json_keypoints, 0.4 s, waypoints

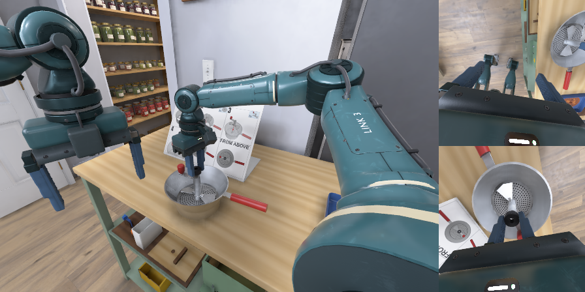R 499 -290 134, -1 0 -100, -19 98 0, 29. L 412 -60 251, 0 0 -100, 0 -100 0, 110. Base. Camera 100 -57 453, 69 -56 -47, -63 -78 0
{"right": {"points": [500.2, -290.0, 254.3, 503.4, -314.3, 134.3, 494.3, -266.5, 134.3]}, "left": {"points": [412.5, -59.8, 370.9, 412.5, -124.9, 250.9, 412.4, 5.1, 250.9]}, "base": [0.0, 0.0, 0.000]}

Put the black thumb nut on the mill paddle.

{"right": {"points": [500.2, -290.0, 246.3, 502.5, -309.8, 126.3, 495.1, -270.9, 126.3]}, "left": {"points": [412.1, -60.1, 371.2, 412.1, -125.1, 251.2, 412.1, 4.9, 251.2]}, "base": [0.0, 0.1, 0.000]}
